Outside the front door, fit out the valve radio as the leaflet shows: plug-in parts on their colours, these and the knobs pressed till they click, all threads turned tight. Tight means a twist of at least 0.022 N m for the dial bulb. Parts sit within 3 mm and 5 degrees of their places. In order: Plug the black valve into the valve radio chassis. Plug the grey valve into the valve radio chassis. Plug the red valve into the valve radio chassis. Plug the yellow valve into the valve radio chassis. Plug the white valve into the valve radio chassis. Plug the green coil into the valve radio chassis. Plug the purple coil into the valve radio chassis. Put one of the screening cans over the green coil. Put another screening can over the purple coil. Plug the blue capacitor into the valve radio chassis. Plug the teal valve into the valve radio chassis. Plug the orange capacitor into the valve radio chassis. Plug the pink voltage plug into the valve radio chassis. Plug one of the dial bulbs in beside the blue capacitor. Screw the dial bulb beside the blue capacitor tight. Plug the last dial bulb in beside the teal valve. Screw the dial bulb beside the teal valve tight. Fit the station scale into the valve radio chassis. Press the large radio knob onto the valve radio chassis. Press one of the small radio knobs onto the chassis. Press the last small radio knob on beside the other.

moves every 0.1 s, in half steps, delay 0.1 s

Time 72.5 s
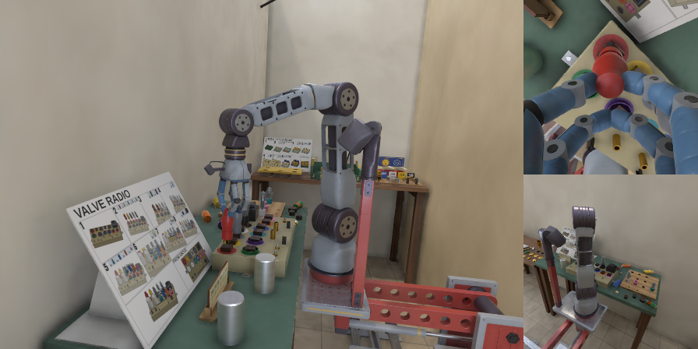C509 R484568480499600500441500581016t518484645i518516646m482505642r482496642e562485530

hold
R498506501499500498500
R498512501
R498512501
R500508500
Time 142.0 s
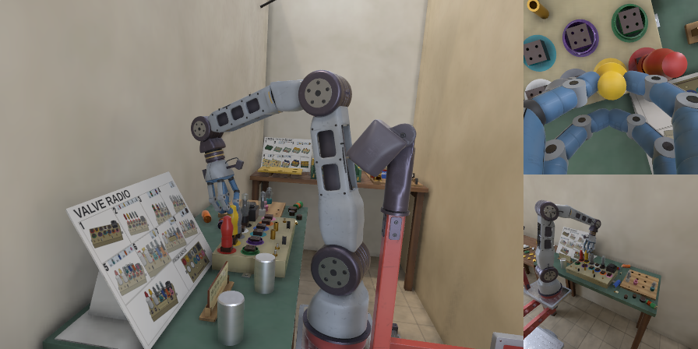C509 R478571494528595487459499409017t519485646i518517646m482503643r482493644e540486458

hold
R501502502497498499500
R503504501t500521490
R501508502
R500510500
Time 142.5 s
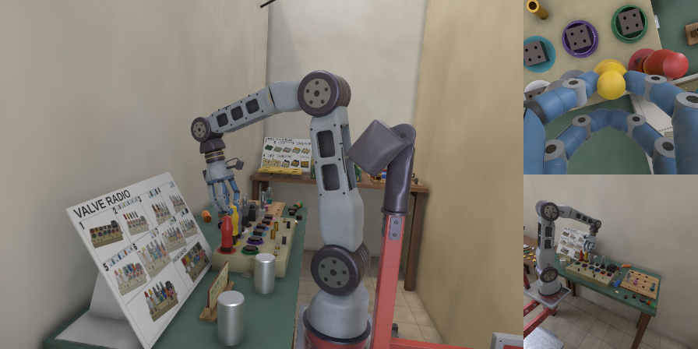C509 R478572494528595486459498409017t519484646i518517646m482503643r482493644e539486458

R498508501
R496504500t499523489i500468484m500478486r500523486
R497504499t499527486i500463480m500473482r500528482
R500504496t499530483i500458475m500469477r500533477
R505504496t500533480i500454470m500465472r500537472
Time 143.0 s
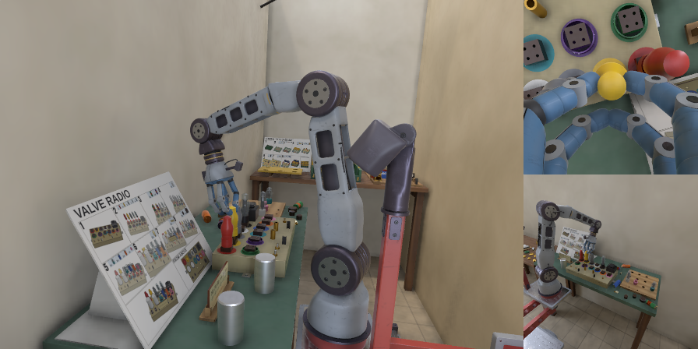C509 R478572494529595486459499409016t518485646i518517646m482503643r482493644e539487458

R505504497t500536476i500450464m500462467r500540467
R505504502t500539473i500447458m500459461r500543461
R504504503m500459462
R503504505t500538474r500543462
R501502506
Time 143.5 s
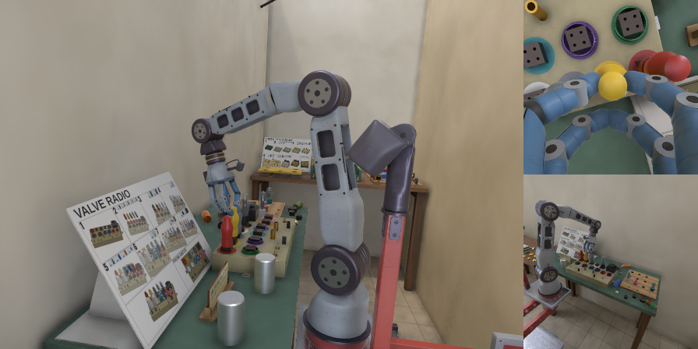C509 R479573494528595486459498409015t518486645i518518646m482502642r482493643e539486458

R496502506
R495504503
R495504498
R496504495
R498504496
